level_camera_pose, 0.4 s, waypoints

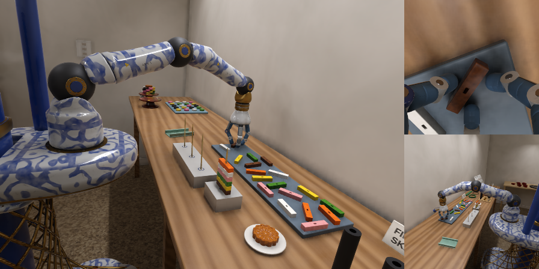R 182 351 995, -1 100 -1, 84 0 -54, 34, tips 0 -25 147, 22 12 146, -21 13 147. Base. Camera 383, 2 31 95, 100 -7 0
R546588499499600499584500446034t500500500i500500500m500500500 B500500500

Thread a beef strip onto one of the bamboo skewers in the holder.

R546588499499600499584500446032t500503500i498499500m502499500
